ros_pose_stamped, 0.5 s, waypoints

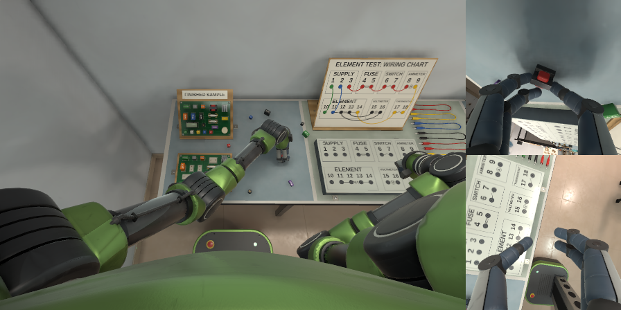R 299 -551 205, -5 -42 -90, -94 -29 19, 34, tips 0 -26 145, 12 25 146, -12 25 146. L 491 -234 -10, -25 -32 -91, 93 -34 -14, 17, tips 0 18 143, 12 -24 147, -12 -9 142. Base. Head 0 65. Camera 94 -2 851, 42 0 -91, 0 -100 0
right_pose: {position: {x: 0.2988, y: -0.5512, z: 0.2053}, orientation: {x: 0.798, y: -0.561, z: 0.102, w: 0.194}}
right_gripper: {position: 0.0337}
right_thumb: {thumb_x: 0.0000, thumb_y: -0.0257, thumb_z: 0.1449}
right_index: {index_x: 0.0115, index_y: 0.0252, index_z: 0.1465}
right_middle: {middle_x: -0.0115, middle_y: 0.0250, middle_z: 0.1465}
left_pose: {position: {x: 0.4909, y: -0.2342, z: -0.0102}, orientation: {x: 0.794, y: 0.572, z: -0.198, w: 0.057}}
left_gripper: {position: 0.0172}
left_thumb: {thumb_x: 0.0000, thumb_y: 0.0175, thumb_z: 0.1434}
left_index: {index_x: 0.0115, index_y: -0.0244, index_z: 0.1466}
left_middle: {middle_x: -0.0115, middle_y: -0.0091, middle_z: 0.1421}
base: {forward: 0.0000, left: 0.0000, turn_left: 0.000}
head: {pan: -0.002, tilt: 1.135}

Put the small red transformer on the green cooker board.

right_pose: {position: {x: 0.2989, y: -0.5521, z: 0.2050}, orientation: {x: 0.799, y: -0.560, z: 0.101, w: 0.194}}
right_gripper: {position: 0.0339}
right_thumb: {thumb_x: 0.0000, thumb_y: -0.0267, thumb_z: 0.1450}
right_index: {index_x: 0.0115, index_y: 0.0249, index_z: 0.1465}
right_middle: {middle_x: -0.0115, middle_y: 0.0252, middle_z: 0.1465}
left_pose: {position: {x: 0.4885, y: -0.1847, z: 0.0383}, orientation: {x: 0.714, y: 0.673, z: -0.191, w: 0.035}}
left_gripper: {position: 0.0012}
left_thumb: {thumb_x: 0.0000, thumb_y: 0.0049, thumb_z: 0.1385}
left_index: {index_x: 0.0115, index_y: -0.0029, index_z: 0.1395}
left_middle: {middle_x: -0.0115, middle_y: -0.0066, middle_z: 0.1417}
base: {forward: 0.0001, left: 0.0003, turn_left: 0.000}
